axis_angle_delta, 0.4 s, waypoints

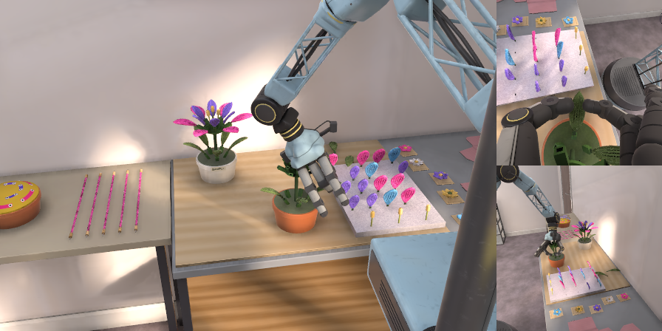R 648 170 146, -13 -58 -81, -98 20 2, 13, tips 0 -21 158, 30 116 164, 0 15 160, -30 115 164. Camera -433 467 864, 86 -6 -51, -9 -100 -3

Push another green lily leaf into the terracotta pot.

position: 0.1 0.3 0.2; rotation: 0.97 -0.04 0.23 2.2; gripper: 1.1; thumb: 0.0 0.1 0.0; index: 0.0 0.0 0.0; middle: 0.0 -0.2 -0.1; ring: 0.0 0.0 0.0
